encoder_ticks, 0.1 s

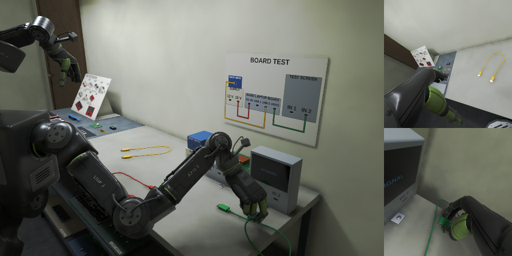R joints -44 48 87 94 20 -106 69, 23 -775 46, 8 -9 -99, -64 -76 2, 15, tips 14 31 124, 25 59 125, 6 62 125, -10 40 61, -20 38 55. L joints 137 6 -78 88 100 -103 85, 352 -68 359, 0 0 -100, -100 0 0, 96, tips 15 12 123, 21 -106 124, 4 -106 125, -13 -107 122, -28 -104 102. Torso joints 327. Base. Camera -656 -697 521, 94 13 -31, 14 -99 0
1544,2595,3040,3112,2272,846,2837,15,14,31,124,25,59,125,6,62,125,-10,40,61,-20,38,55,3604,2113,1163,3050,3180,872,3010,96,15,12,123,21,-106,124,4,-106,125,-13,-107,122,-28,-104,102,327,0,0,2048

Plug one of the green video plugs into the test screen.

1568,2646,3001,3055,2255,847,2878,0,19,66,108,21,41,118,5,47,118,-10,40,61,-20,38,55,3604,2113,1163,3050,3180,872,3010,96,15,12,123,21,-106,124,4,-106,125,-13,-107,122,-28,-104,102,327,0,0,2048
